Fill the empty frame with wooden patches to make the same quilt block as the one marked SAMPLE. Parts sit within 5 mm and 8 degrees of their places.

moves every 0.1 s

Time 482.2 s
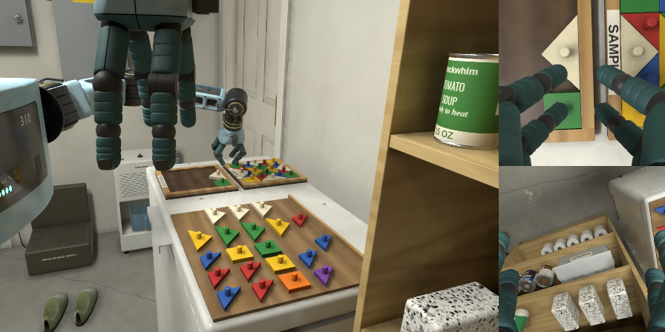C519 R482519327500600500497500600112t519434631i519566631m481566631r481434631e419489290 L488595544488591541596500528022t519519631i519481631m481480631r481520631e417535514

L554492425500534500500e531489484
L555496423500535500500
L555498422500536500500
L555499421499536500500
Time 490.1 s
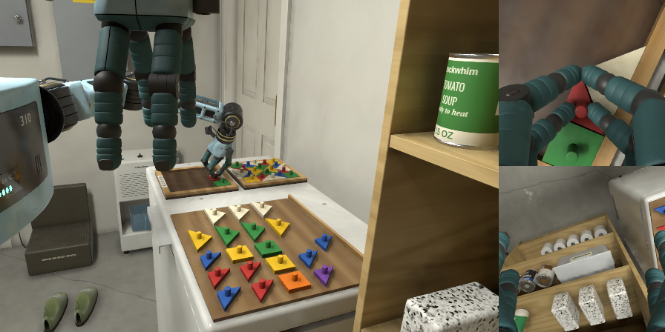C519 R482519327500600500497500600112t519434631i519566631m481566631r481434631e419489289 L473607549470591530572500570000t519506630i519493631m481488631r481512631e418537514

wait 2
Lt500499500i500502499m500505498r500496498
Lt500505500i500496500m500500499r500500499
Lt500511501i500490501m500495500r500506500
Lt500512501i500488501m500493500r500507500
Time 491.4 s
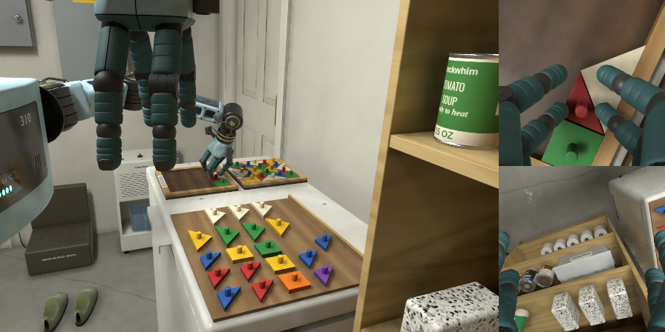C519 R482519327500600500497500600112t519434631i519566631m481566631r481434631e419489289 L474608549471591530572500570022t519519631i519481631m481480631r481520631e418537514

L499489499
L500482497500501500500
L500476493500503500500
L502473481500508500500
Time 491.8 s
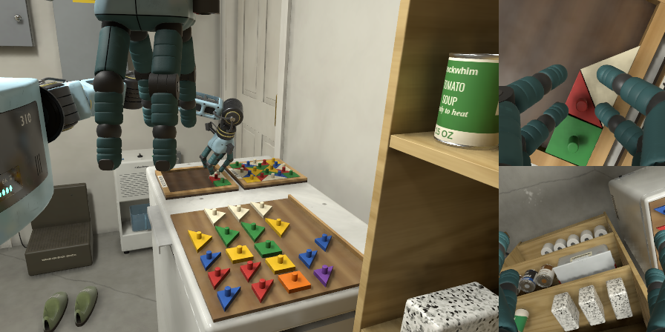C519 R482519327500600500497500600112t519434631i519566631m481566631r481434631e419489289 L474604548471591530572500569022t519519631i519481631m481480631r481520631e416536515

L505473465500514500500
L509476446500521500500
L512481429500528500500
L514486416500533500500
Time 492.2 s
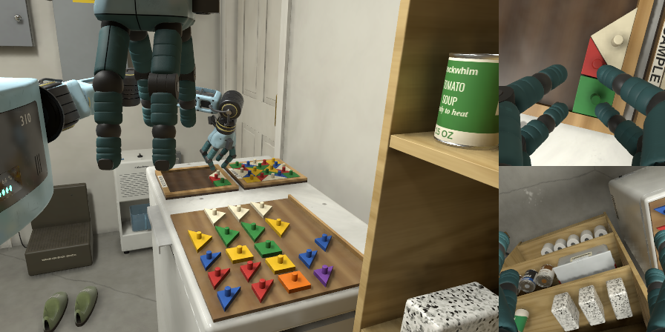C519 R482519327500600500497500600112t519434631i519566631m481566631r481434631e419489289 L477596534478591536585499553022t519519631i519481631m481480631r481520631e413535516

L515492410500535501500e515493494
L516496407500536501500e524490490
L516499406499537501500e530486486
L516500405499537500500e535486482
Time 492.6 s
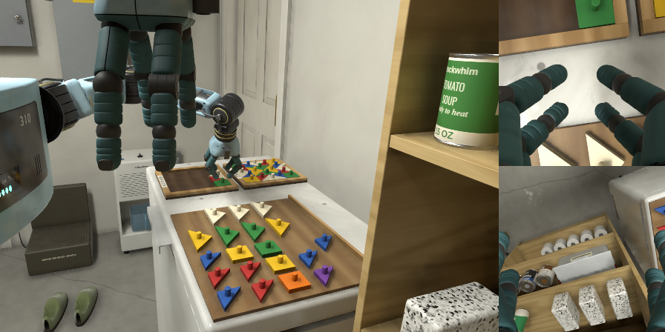C519 R482519326500600500497500600112t519434631i519566631m481566631r481434631e419489290 L485593506493590543599500516022t519519631i519481631m481480631r481520631e419533514

L515500405499537500500
L515500404499537501500
L515501404499537501500
L515503403499537501500
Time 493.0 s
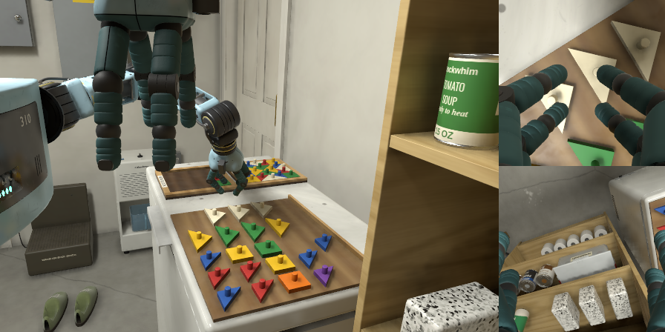C519 R482519326500600500497500600112t519434631i519566631m481566631r481434631e419489290 L491593479508590543598500480022t519519631i519481631m481480631r481520631e433529506

L515506403499538500500e546493455
L514510408498536500500e542496453
L512513418498532500500e536499454
L509514434498525500500
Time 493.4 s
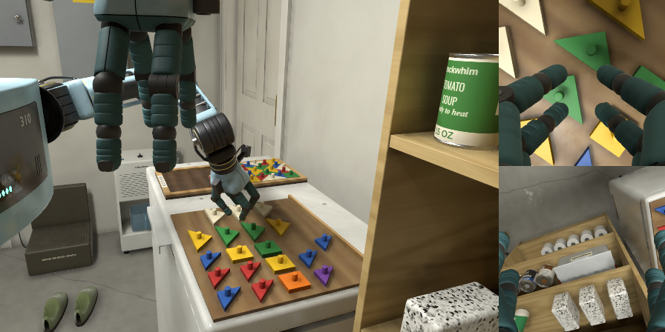C519 R482519326500600500497500600112t519434631i519566631m481566631r481434631e419489290 L497595450524590536583501444022t519519631i519481631m481480631r481520631e447527492

L506514452499518500500
L503511470499512500500
L501507484
hold
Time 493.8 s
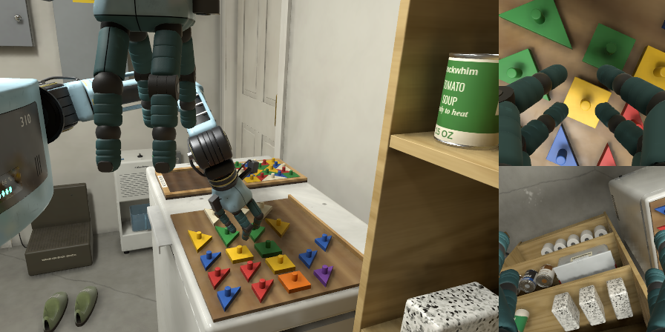C519 R482519326500600500497500600112t519434631i519566631m481566631r481434631e419489290 L501599434530590530570501428022t519519631i519481631m481480631r481520631e453528484

hold
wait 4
L499500501
L499500502
hold
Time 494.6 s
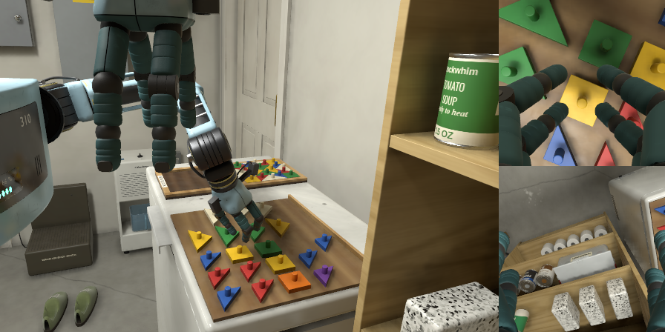C519 R482519326500600500497500600112t519434631i519566631m481566631r481434631e419489290 L501600433531591529569500427022t519519631i519481631m481480631r481520631e453528484

hold
hold
hold
L499508500
L499516500
